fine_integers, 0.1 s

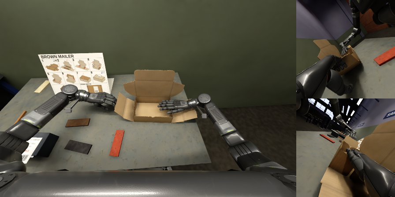R 394 -151 11, -10 48 -87, 8 88 47, 29, tips 53 105 75, 27 143 97, 4 153 102, -17 145 97, -40 124 85. L 401 235 84, -2 -50 -87, 3 87 -50, 56, tips 15 -11 124, 21 -82 125, 4 -82 126, -13 -83 122, -28 -85 109. Base. Head 0 52. Camera 77 2 616, 60 0 -80, 0 -100 0
39405,-15067,1122,-830,-29287,-7401,2861,5254,10453,7505,2708,14308,9694,410,15321,10175,-1748,14458,9720,-3966,12367,8455,40134,23533,8383,-465,-30270,8033,5626,1496,-1118,12428,2061,-8238,12548,398,-8248,12562,-1279,-8331,12158,-2792,-8503,10925,0,0,0,3,9078

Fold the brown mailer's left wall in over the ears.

39216,-15121,388,-914,-29153,-7265,2866,5055,10424,7659,2715,14310,9691,407,15323,10171,-1721,14517,9701,-3969,12107,8761,40106,19573,10365,-462,-30221,8248,5672,1508,-1087,12430,2060,-8256,12548,396,-8267,12480,-1281,-8314,12157,-2791,-8507,10923,-2,-12,-1,-25,9065
